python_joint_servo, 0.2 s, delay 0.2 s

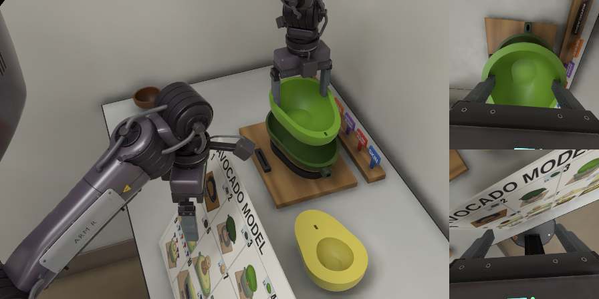R joints 9 -4 -46 105 9 -114 37, 373 50 244, 0 0 -100, 0 -100 0, 110. L joints 87 43 -127 54 -53 23 -140, 566 422 168, 2 -7 -100, 94 35 -1, 100. Torso joints 856. Base. Camera 486 -516 955, -7 70 -71, 100 5 -5
right.servo_j([0.161, -0.067, -0.799, 1.833, 0.164, -1.997, 0.650])
right.gripper.move(0.110)
left.servo_j([1.523, 0.748, -2.214, 0.949, -0.927, 0.404, -2.444])
left.gripper.move(0.100)
torso.move(0.856)
base.move(0.000, 0.000, 0.000)

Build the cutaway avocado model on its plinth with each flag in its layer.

left.servo_j([1.526, 0.757, -2.213, 0.961, -0.927, 0.399, -2.443])
left.gripper.move(0.110)
